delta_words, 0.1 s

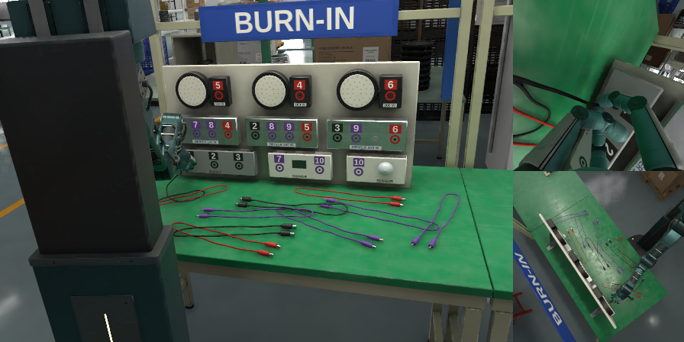R -303 613 1520, 8 70 71, 32 -69 65, 13, tips 0 30 106, 6 4 146, -7 4 146. Base. Camera 676, -3 39 92, 100 7 0

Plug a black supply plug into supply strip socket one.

R right 6 up 1 away 18 tipaway 1 open 7t500500500i483490487m518489486
